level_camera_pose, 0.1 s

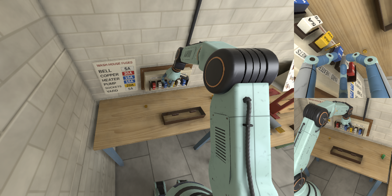R 151 504 595, -17 95 25, -77 2 -63, 25, tips 0 -23 145, 14 8 143, -19 12 145. Base. Head -3 48. Camera 1535, 0 75 67, 100 0 0
R538626399483595525423502437025t500500500i500500500m500500500 B500500500 E500500

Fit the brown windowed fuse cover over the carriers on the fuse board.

R540624391483596524419500442033t500498501i506504503m497500501
